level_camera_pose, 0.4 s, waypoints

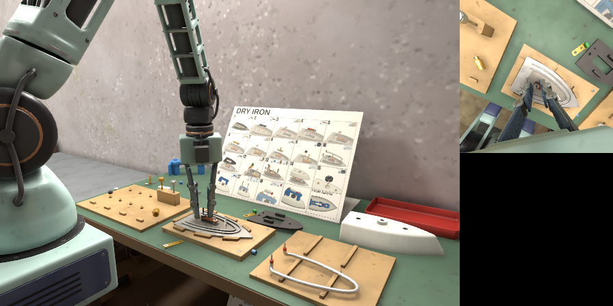R -71 311 734, 0 100 0, 99 0 15, 20. Base. Camera 1204, 0 23 97, 100 2 0
R482578434500600500599500515020 B500500500

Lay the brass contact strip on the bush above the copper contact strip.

R482573434
